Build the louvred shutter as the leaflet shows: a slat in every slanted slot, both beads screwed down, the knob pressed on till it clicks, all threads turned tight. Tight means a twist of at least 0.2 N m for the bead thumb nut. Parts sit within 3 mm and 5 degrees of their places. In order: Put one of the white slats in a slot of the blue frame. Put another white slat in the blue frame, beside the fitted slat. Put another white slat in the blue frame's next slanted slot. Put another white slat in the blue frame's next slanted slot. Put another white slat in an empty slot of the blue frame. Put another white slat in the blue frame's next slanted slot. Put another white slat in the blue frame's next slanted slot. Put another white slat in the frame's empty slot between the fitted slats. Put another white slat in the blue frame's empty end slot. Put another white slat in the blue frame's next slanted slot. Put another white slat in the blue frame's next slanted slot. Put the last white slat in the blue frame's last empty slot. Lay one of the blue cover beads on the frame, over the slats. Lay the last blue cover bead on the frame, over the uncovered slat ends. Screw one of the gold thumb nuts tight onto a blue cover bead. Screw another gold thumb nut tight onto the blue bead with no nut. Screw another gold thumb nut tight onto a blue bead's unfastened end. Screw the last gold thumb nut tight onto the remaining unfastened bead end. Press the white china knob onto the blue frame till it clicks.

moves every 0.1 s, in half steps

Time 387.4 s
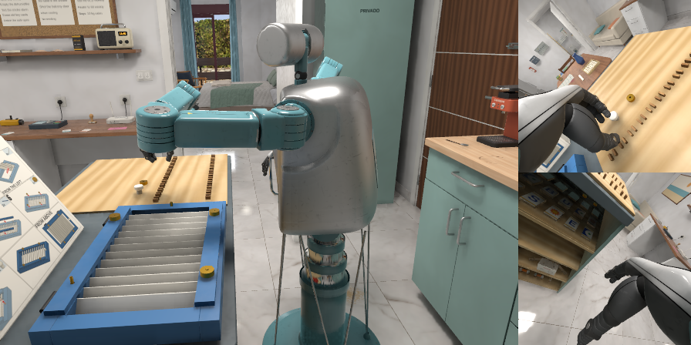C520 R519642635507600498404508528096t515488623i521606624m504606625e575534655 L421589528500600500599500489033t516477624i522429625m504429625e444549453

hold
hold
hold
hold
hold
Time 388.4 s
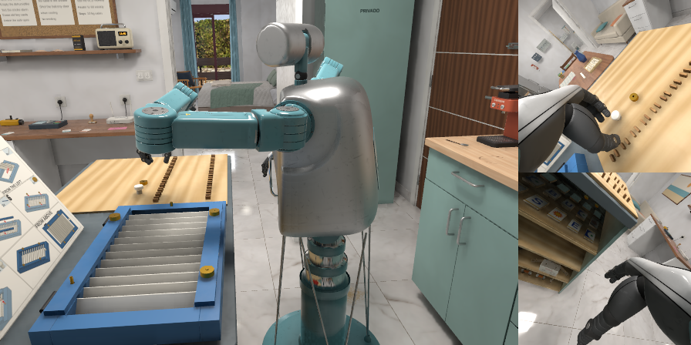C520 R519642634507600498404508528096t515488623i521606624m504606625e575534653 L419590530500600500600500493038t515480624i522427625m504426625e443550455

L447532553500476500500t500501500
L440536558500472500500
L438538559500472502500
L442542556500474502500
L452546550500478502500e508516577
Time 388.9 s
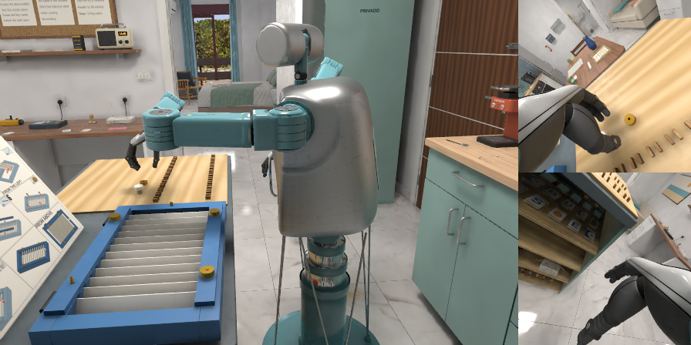C520 R519642634507600498404508528096t515488623i521606624m504606625e575534653 L403600544501600499599499516040t515481624i522426625m504426625e442555476

L467546534502486502500e508516553
L482542519502492502500
L493528507
hold
hold
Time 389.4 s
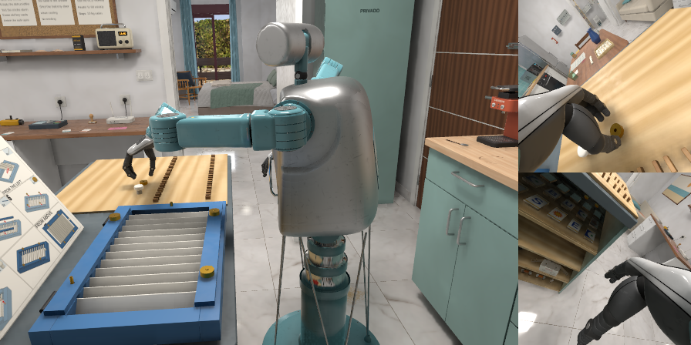C520 R519642634507600498404508528096t515488623i521606624m504606625e575534653 L399608549500600500597500524040t515481624i522426625m504426625e443558484

hold
hold
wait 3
L498514500
L498528500t500497500i500503500m500503500
L500532500t500495500i500505500m500505500
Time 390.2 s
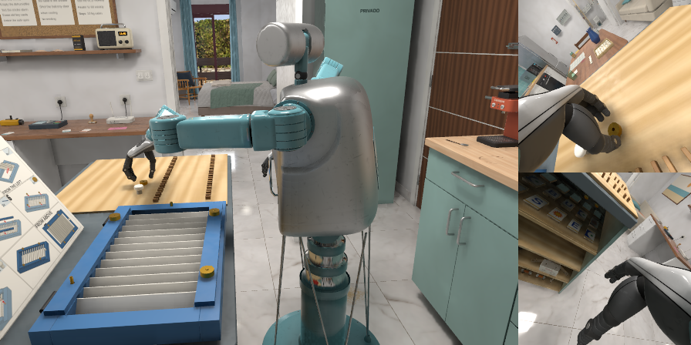C520 R519642634507600498404508528096t515488623i521606624m504606625e575534653 L398611549500600500597500524039t515480624i522427625m504426625e443560484

L500526500t500495500m500505500
Lt500496500i500505500m500505500
L500504500t500496500i500505500m500505500
Lt500496500i500505500m500505500
Lt500496500i500505500m500505500
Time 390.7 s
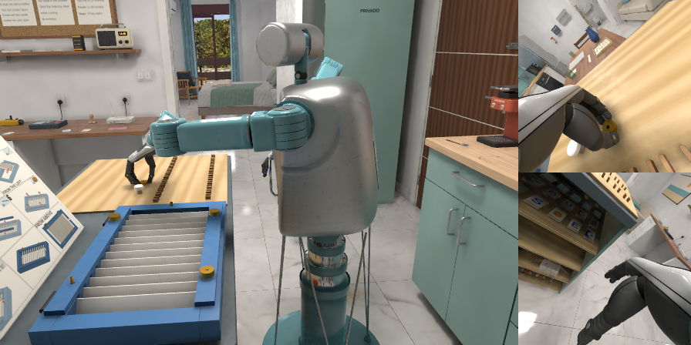C520 R519642634507600498404508528096t515488623i521606624m504606625e575534653 L398615549500600500597500524024t516474624i522435625m504434625e443562484

Lt499496500i500505500m500505500
L500500500t499501500i500501500m500505500
Lt500497499i499503499m500501499
Lt501490498i499506498m500502499
Lt502484496i499509497m500503498
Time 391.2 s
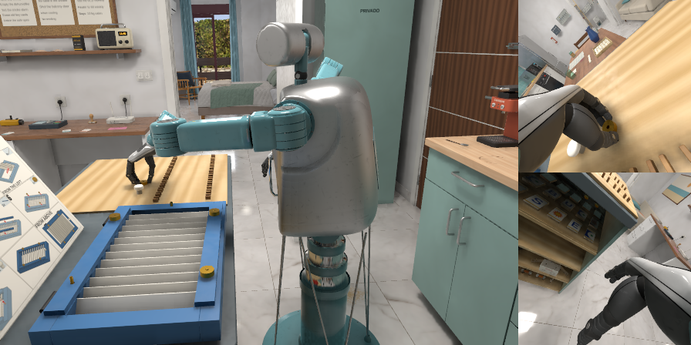C520 R519642634507600498404508528096t515488623i521606624m504606625e575534653 L398615549500600500597500524020t515473624i521437625m504437625e443562484

Lt501488497i500507498m500503499
Lt501488497i500508498m501504499
L500496500
L500474500t500489497
L500448500
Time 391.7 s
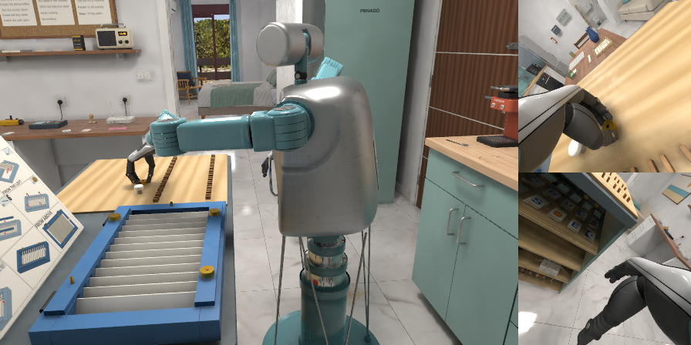C520 R518642634507600498404508528096t515488623i521606624m504606625e575534653 L398613549500600500597500524019t516471624i522438626m504437626e443561484

L501418496500498500500e497454495
L501404484500496500500e496446487
L505416452500490500500t501488497m500505498e493454462
L507442420500484500500
L508470398500480498500t501487496i499509497
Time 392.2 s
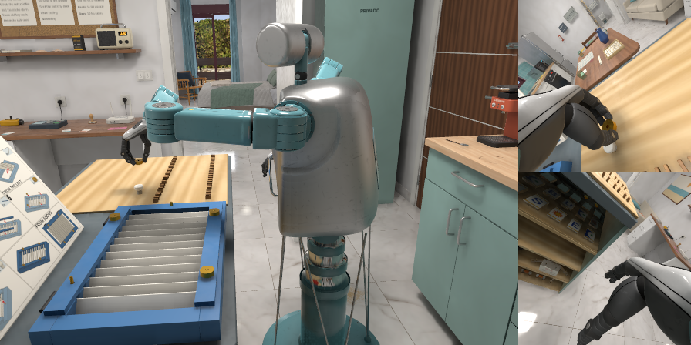C520 R519642634507600498404508528096t515488623i521606624m504606625e575534653 L399593540499600500595500530018t515471624i522438626m504437626e442550476

L509490390498478498500t502485496i499510497m500506498
L511500388498476500500i499511496m500506497e505490411
L510502386498476500500e512478409
L510500386500476500500e520466408
L510502386500476498500e523480415
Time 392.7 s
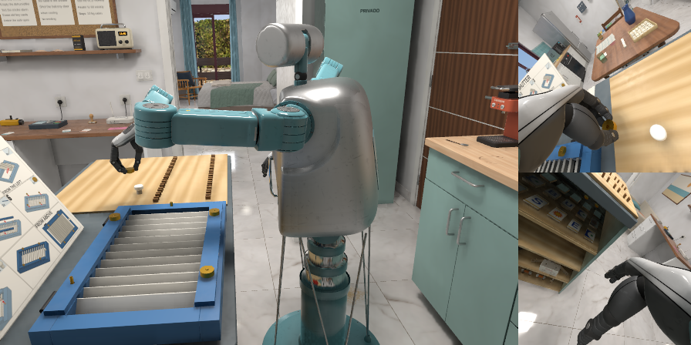C520 R518642634507600498404508528096t515488623i521606624m504606625e575534653 L402591510499600500587501549018t516471624i522439625m504438625e444546452

L510500386498476498500e526496417
L510502386498476498500e532502417
L509500388500476500500
L511500388500476500500
L511502388498476498500
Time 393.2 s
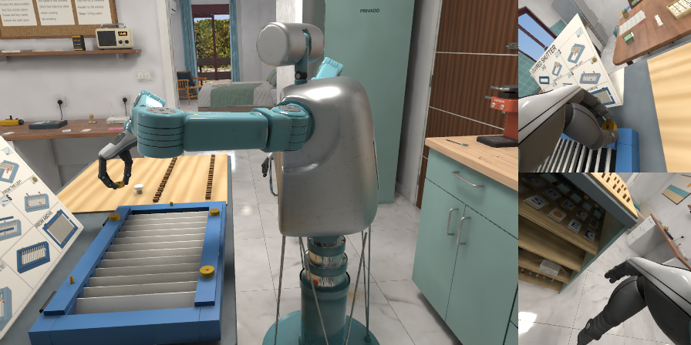C520 R519642634507600498404508528096t515488623i521606624m504606625e575534653 L405591480499600501574500567018t516471624i522439625m504438625e453546430

L509500388498476498500
L510500386498476500500
L510500386500476500500t501484495i499509497
L511500388500476500500
L511500388498476500500
